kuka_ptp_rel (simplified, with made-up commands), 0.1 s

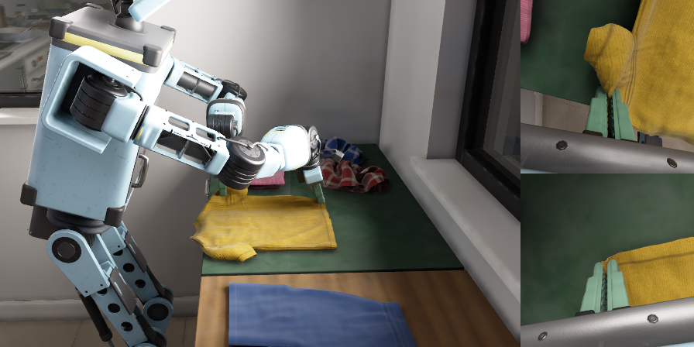R joints 78 -1 -77 62 47 -72 64, 566 68 836, 30 14 -94, 0 -99 -15, 3. L joints 76 29 -92 127 59 -99 98, 281 103 849, 0 11 -99, 1 -99 -11, 4. Torso joints 475. Base. Camera 333 -1433 1533, 3 92 -38, 100 -4 0

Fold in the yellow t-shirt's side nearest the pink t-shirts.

R: PTP_REL {A1 -0.48, A2 1.50, A3 0.82, A4 1.76, A5 0.62, A6 0.93, A7 -0.11}
R: GRIP(0.0)
L: PTP_REL {A1 1.77, A2 -2.23, A3 -1.02, A4 -0.87, A5 1.81, A6 -0.81, A7 1.78}
L: GRIP(0.8)
